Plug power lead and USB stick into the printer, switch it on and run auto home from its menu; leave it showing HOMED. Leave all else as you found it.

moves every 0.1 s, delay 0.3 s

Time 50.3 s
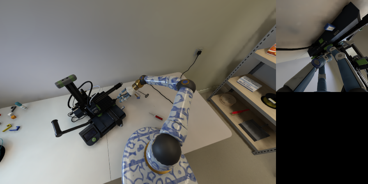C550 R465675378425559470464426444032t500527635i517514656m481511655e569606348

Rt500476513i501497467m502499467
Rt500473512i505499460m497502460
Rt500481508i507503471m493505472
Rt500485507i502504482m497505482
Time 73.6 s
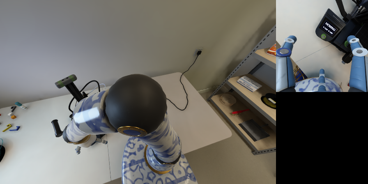C550 R435655292485598514564499577142t500418646i571541647m429541647e500534276

hold
hold
hold
hold
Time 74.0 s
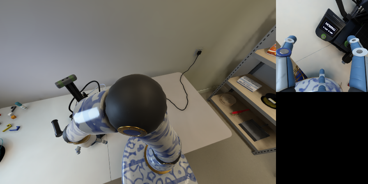C550 R435655292485598514564499577142t500418646i571541647m429541647e500534276

hold
hold
hold
hold
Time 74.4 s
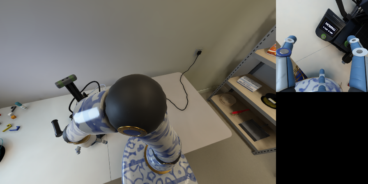C550 R435655292485598514564499577142t500418646i571541647m429541647e500534276

hold
hold
hold
hold
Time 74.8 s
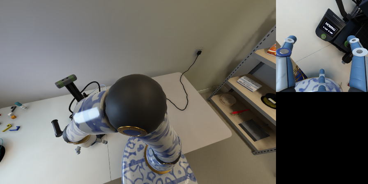C550 R435655292485598514564499577142t500418646i571541647m429541647e500534276

hold
hold
hold
hold
